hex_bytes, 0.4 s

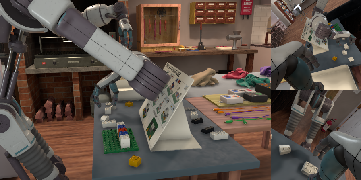R -159 392 1207, 0 100 0, -99 0 -15, 56, tips 21 19 153, 34 96 155, 9 96 154. L -65 117 1541, 0 100 1, -43 0 90, 46, tips 21 -25 153, 33 -91 155, 9 -91 154. Base. Camera 1224, 0 26 97, 100 2 0

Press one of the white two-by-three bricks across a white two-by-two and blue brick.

7FE7F183F80080180E88C7FF8108008017F48018008008008008008008008008009CD800800800800800800800800800800800800
